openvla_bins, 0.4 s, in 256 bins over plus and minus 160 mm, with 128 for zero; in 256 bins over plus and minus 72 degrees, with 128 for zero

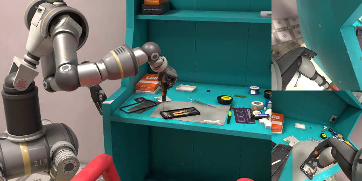R 118 -16 1628, -9 84 54, 88 -18 43, 14, tips 14 24 105, 20 52 106, 5 50 105, -9 37 47, -18 35 43. L -136 73 1828, 26 67 -69, -33 -61 -72, 81, tips 13 10 103, 18 -89 104, 3 -89 105, -11 -90 102, -24 -88 86. Camera 1407, -3 -94 -34

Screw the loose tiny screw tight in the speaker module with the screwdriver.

129 127 130 127 76 109 0 128 128 128 128 128 128 128 128 128 128 128 128 128 128 128 128 128 128 128 128 128 255 128 128 128 128 128 128 128 128 128 128 128 128 128 128 128
